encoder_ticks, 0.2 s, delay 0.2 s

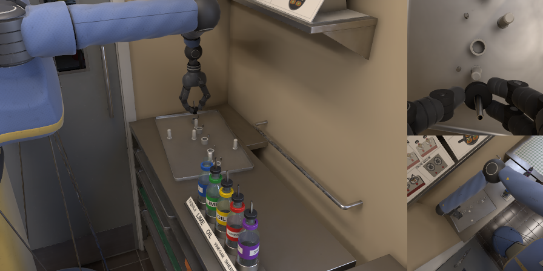R joints 91 -6 -113 77 -67 5 -6, 738 241 110, 1 -1 -100, -100 0 -1, 24, tips 0 -23 176, 15 23 177, -15 24 178. Torso joints 901. Base. Camera 197 -1327 919, 30 81 -50, 94 -35 0
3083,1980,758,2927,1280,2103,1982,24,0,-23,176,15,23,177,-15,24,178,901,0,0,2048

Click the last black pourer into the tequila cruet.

3120,2097,778,3090,1263,2083,2011,9,0,0,166,15,5,171,-15,4,171,900,0,0,2048
